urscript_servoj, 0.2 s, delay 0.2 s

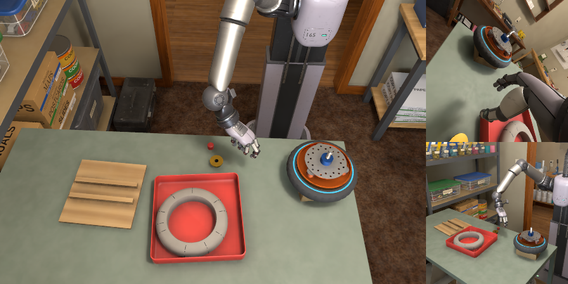R joints 134 20 -12 88 45 -47 -115, 527 -242 115, 0 0 -100, 52 85 1, 53, tips 12 6 105, 20 72 106, 5 72 106, -8 34 56. Torso joints 831. Base. Camera 1128 -301 984, -58 -3 -81, -5 100 0
servoj([2.3432, 0.3562, -0.2033, 1.5349, 0.7933, -0.8215, -2.0027])
rq_move(86)
set_thumb([0.012, 0.006, 0.105])
set_index([0.020, 0.072, 0.106])
set_middle([0.005, 0.072, 0.106])
set_ring([-0.008, 0.034, 0.056])
set_torso([0.831])
set_base([0.000, 0.000, 0.0000])

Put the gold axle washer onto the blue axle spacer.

servoj([2.2244, 0.5551, -0.2352, 1.4541, 0.8123, -0.7477, -2.0717])
rq_move(85)
set_index([0.020, 0.073, 0.106])
set_ring([-0.008, 0.034, 0.055])
set_base([0.000, 0.000, -0.0001])
